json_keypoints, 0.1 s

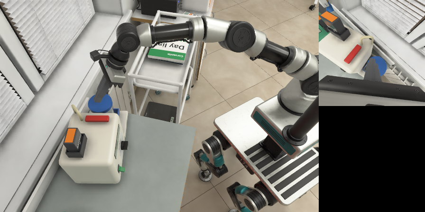R 372 730 1103, 5 53 -84, 99 -10 0, 0. Camera -220 800 1808, 51 -29 -81, -50 -87 -1
{"arm": {"points": [365.8, 666.4, 1203.8, 362.1, 731.5, 1102.6, 382.0, 729.4, 1102.5]}}

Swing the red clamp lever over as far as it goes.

{"arm": {"points": [325.1, 679.7, 1218.8, 321.3, 744.7, 1117.6, 341.2, 742.6, 1117.5]}}
